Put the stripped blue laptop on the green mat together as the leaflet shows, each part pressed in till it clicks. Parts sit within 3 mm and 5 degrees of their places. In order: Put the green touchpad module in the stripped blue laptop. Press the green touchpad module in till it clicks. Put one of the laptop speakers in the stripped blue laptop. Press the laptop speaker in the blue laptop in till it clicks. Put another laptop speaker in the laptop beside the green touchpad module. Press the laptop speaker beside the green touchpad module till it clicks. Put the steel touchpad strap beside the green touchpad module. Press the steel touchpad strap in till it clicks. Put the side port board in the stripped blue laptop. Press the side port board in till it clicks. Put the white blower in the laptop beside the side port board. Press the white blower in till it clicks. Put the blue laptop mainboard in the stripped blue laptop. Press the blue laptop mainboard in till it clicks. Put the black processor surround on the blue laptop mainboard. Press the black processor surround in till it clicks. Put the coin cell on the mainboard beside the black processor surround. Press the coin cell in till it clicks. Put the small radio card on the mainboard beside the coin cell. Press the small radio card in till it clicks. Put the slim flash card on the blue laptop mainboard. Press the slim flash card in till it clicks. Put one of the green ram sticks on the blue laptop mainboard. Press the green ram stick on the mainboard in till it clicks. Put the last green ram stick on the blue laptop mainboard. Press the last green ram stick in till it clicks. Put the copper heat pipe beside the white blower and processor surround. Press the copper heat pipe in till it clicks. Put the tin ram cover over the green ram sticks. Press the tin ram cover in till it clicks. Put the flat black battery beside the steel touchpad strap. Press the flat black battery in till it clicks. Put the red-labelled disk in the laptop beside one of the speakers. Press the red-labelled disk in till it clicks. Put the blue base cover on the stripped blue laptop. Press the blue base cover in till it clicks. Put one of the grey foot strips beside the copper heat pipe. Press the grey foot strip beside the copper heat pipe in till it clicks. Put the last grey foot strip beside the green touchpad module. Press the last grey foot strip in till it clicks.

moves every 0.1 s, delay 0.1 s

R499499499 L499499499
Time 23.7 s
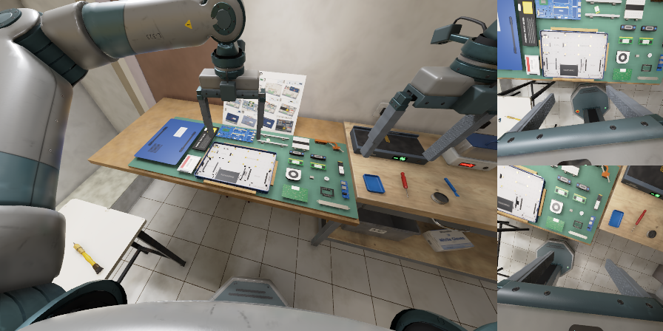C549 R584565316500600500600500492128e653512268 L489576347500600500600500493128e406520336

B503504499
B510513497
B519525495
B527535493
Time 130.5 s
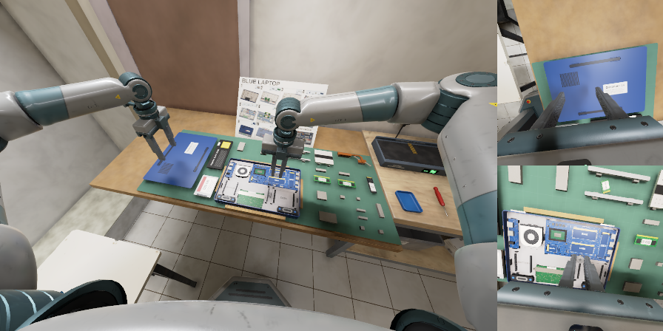C549 R523627350501600499598499478018e602540328 L415620375500600500522500598076e361545309

R469521506
R482524503
R492522501
R498516499
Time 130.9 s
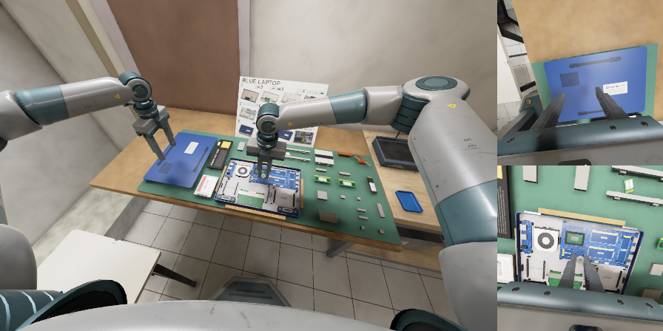C549 R515633352501600499598499478018e594543331 L415620374500600500522500598076e361545309

R500509499
hold
hold
hold
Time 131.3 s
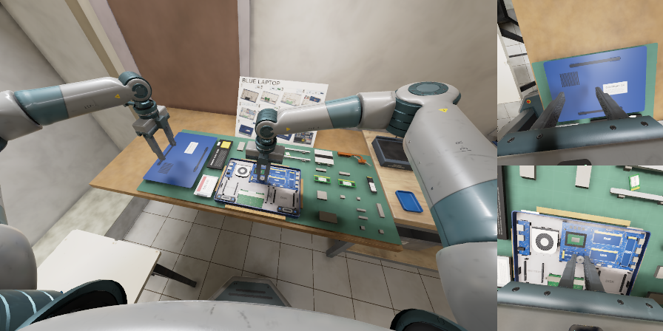C549 R514637352500600500598500478018e593546331 L415620374500600500522500598076e361545309

hold
hold
R502499498
hold
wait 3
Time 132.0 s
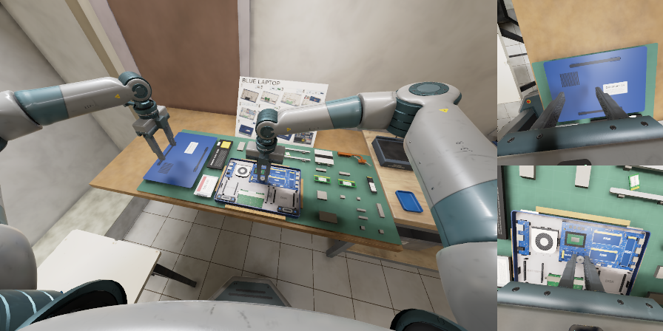C549 R515637352500600500598500478018e594546331 L415620374500600500522500598076e361545309

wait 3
R501502499
R501504498
R501506498
R501505498
R501504499
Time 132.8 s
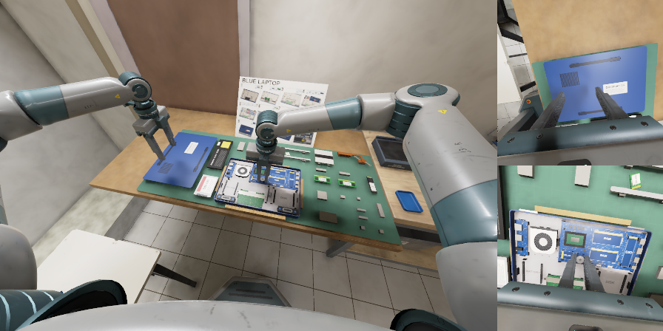C549 R515638352500600500598500478018e594547331 L415620374500600500522500598076e361545309

hold
R501501499
R501500499500500501505
hold
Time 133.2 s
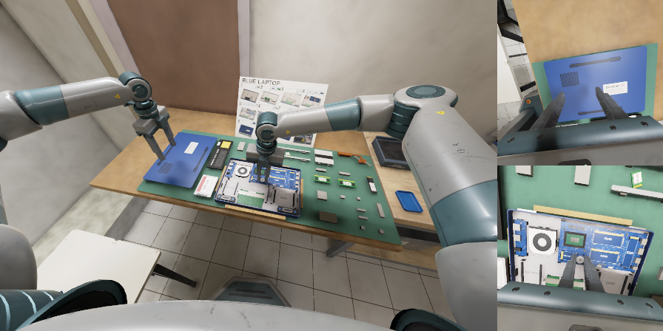C549 R515639352500600500598500478023e594548331 L415620374500600500522500598076e361545309

hold
hold
hold
R501497499
R501494499
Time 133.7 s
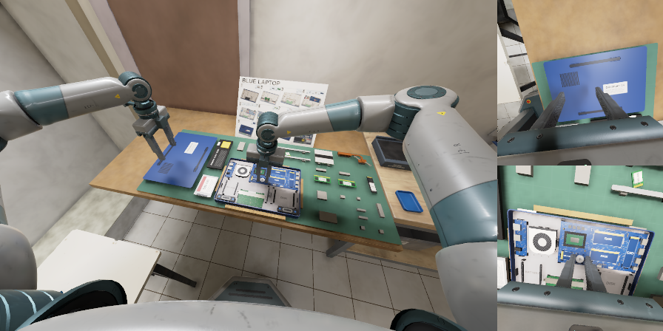C549 R515639352500600500598500478023e594548331 L415620374500600500522500598076e361545309

hold
hold
hold
R500499499501500500476
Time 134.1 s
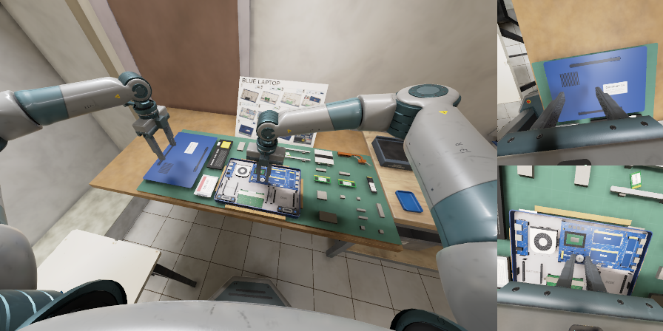C549 R515638352500600500598500478023e594547331 L415620375500600500522500598076e361545310

hold
hold
R501499499500500500500
R501500499
R501503499
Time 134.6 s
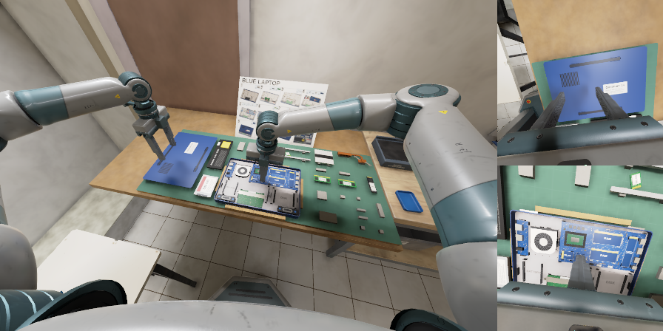C549 R515638352500600500598500478000e594547331 L415620375500600500522500598076e361545309

R501507499
R501511499
R501513499
R501516499
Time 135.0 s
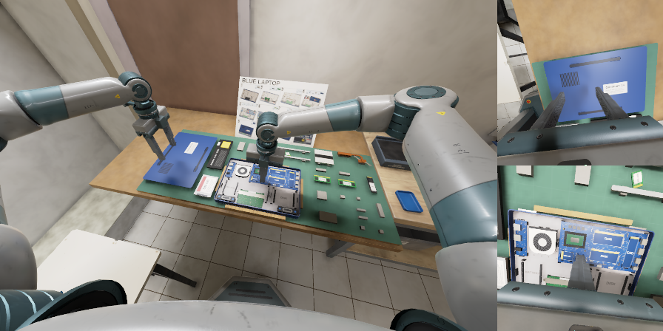C549 R515639352500600500598500478000e594548331 L415620375500600500522500598076e361545310

R501519499
R501520499
hold
hold
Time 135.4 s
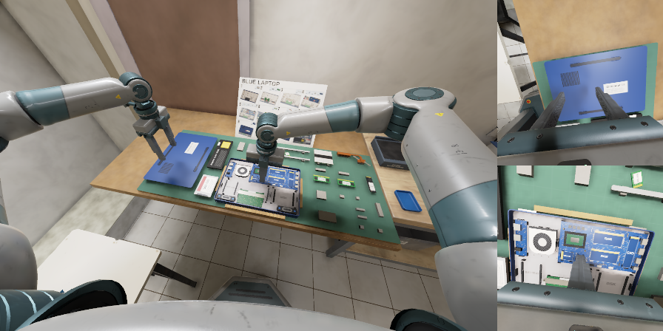C549 R514640353500600501598501478000e594549333 L415620375500600500522500598076e361546311

hold
hold
R501509499
R502497500500499500500
R504482503500496500500e503486499 Le501501501
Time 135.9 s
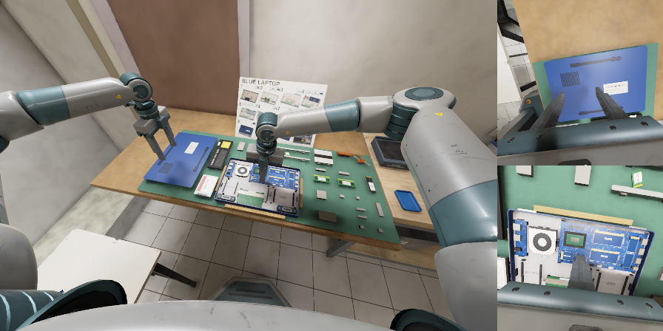C549 R514640353500600500598500478000e594549332 L415620375500600500522500598076e361546311

R508467509500494500500e507476497
R518459520501491500500
R528464531500490500510
R536476541500489500509
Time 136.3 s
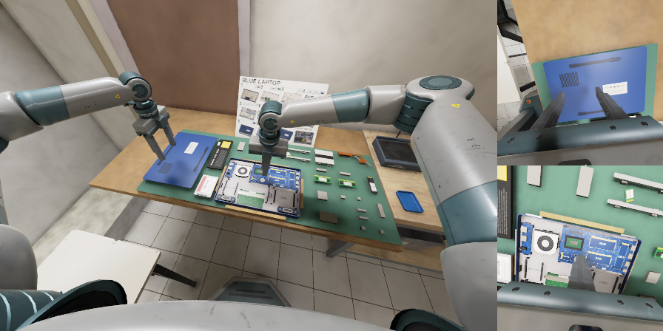C549 R519629358500600500599500487000e597541330 L415620374500600500522500598076e361546309

R540487548500489501513
R542495551500489500500
R542498552500489500507
R541499551501489500500
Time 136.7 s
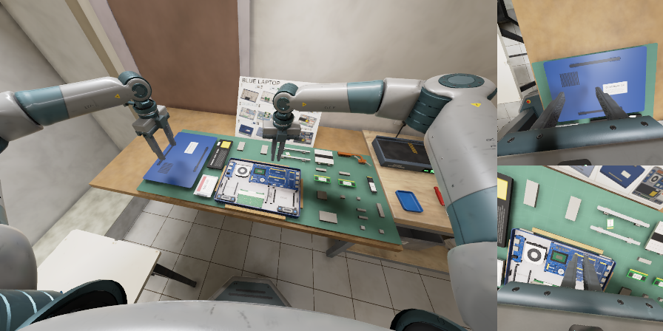C549 R530626372500600499600500498019e601541328 L415620375500600500522500598076e360546309

R540500549501490500506
R537503544501491500500
R533508538501492500500
R525514528
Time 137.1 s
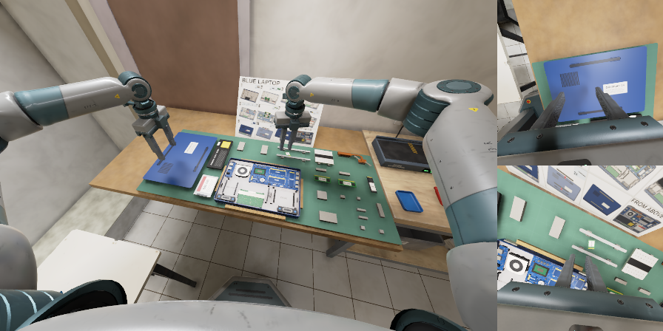C549 R544627389499600499599501510025e602545328 L415620374500600500522500598076e360546309

R517519519
R510520510501499499500
R505518504
R502511501
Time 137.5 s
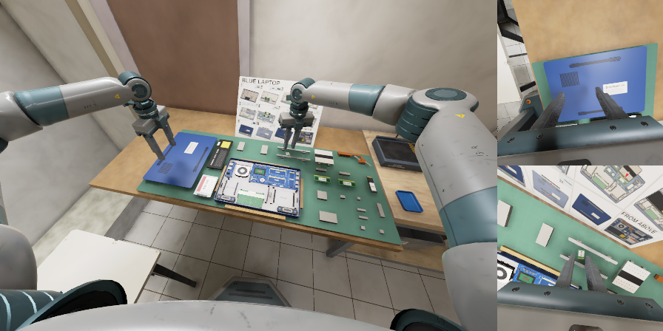C549 R548633394500600499599501512025e601548328 L415620374500600500522500598076e360546309

hold
R501502499
hold
hold
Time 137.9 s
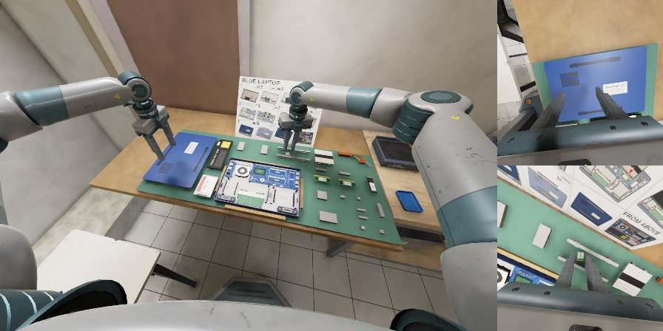C549 R548635394500600500599500513025e600550329 L415620374500600500522500598076e360546309

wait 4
R501500499
R502502498500498500500
R502504498e498501500
R502506498500497500500
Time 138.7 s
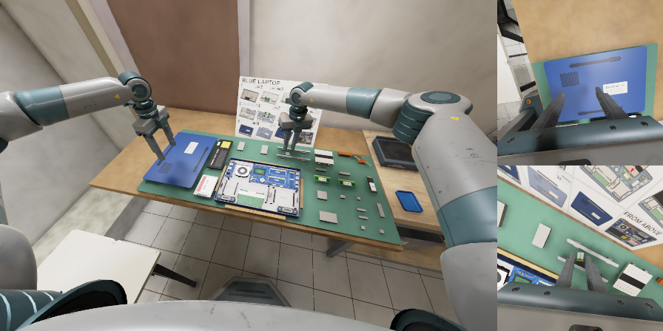C549 R548636394500600500599500514025e600550329 L415620374500600500522500598076e360546309

R502506499
R501506499
R501506499
R501506499
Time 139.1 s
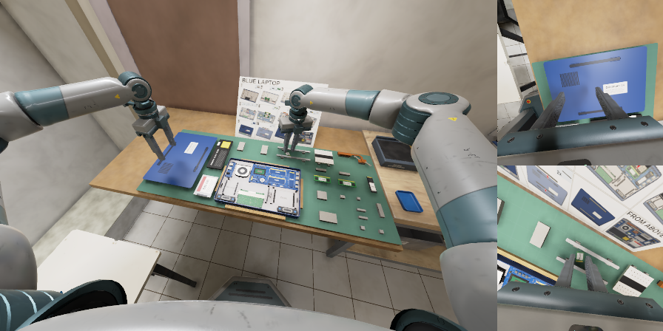C549 R548638394500600500599500516025e600551329 L415620374500600500522500598076e360546309

R501506499
R501506498
R500506498
R500506498
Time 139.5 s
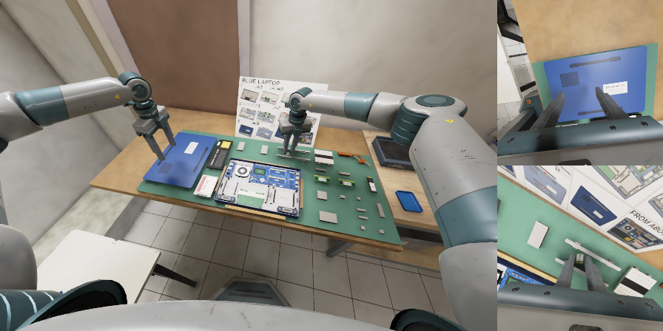C549 R548640394500600500599500516025e600552329 L415620374500600500522500598076e360546309

R501506499
R501506499
R501505499
hold
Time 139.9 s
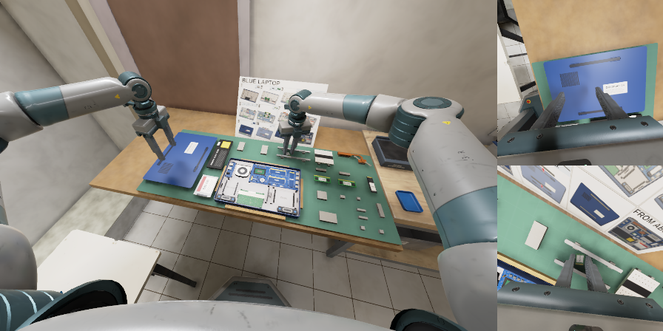C549 R548643394500600500599500516025e599553329 L415620374500600500522500598076e360546309

hold
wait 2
R501500498
R501501499501500500494
hold
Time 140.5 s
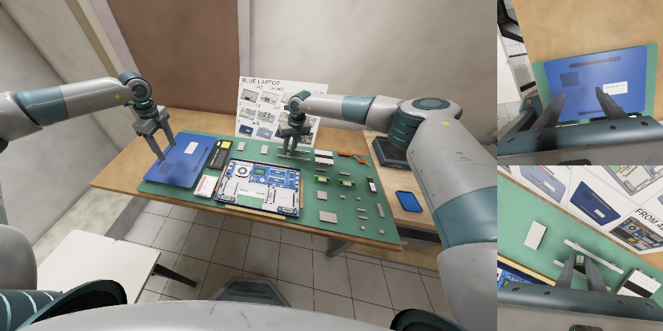C549 R548643394500600500599500516021e600554329 L415620374500600500522500598076e360546309

hold
R501499499500500501497
hold
hold
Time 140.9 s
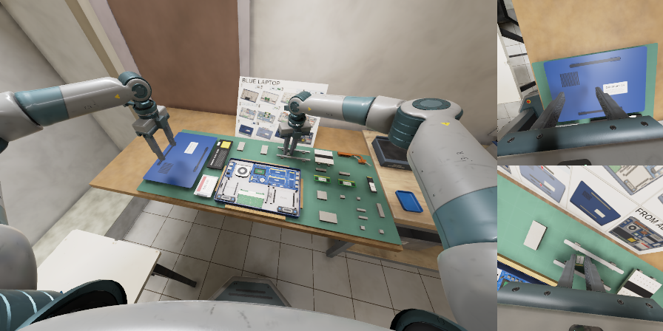C549 R548643394500600500599500516021e600554329 L415620374500600500522500598076e360546309

R500498498500500500500
R500489498500502500500
R500479498500506500500
R500471498500512500500
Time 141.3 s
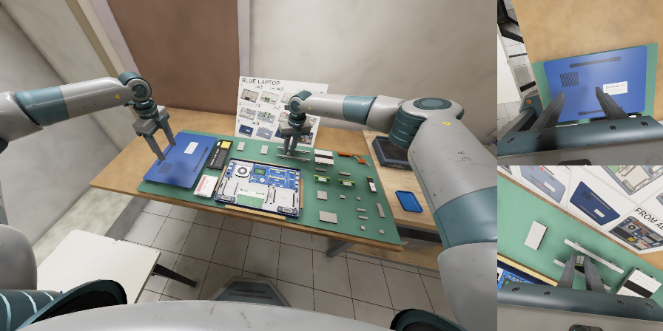C549 R548641394500600500599500513021e600552328 L415620374500600500522500598076e360546309

R499470496500519500500
R495472493500523500500
R491476489500525500500
R487480485500525500500
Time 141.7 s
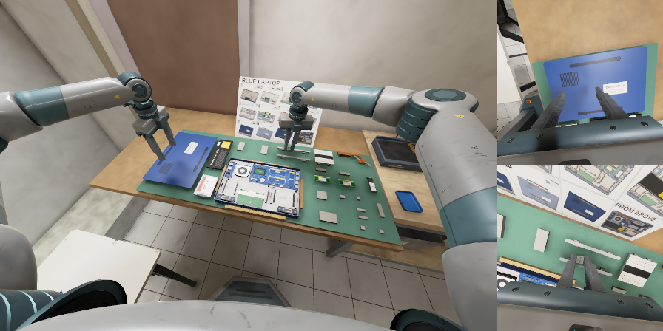C549 R547632392500600500600500490021e601547328 L415620374500600500522500598076e360546309

R484484483500526500500
R482489481500526500500
R481492480500526500500
R480495479499526501500e496493501
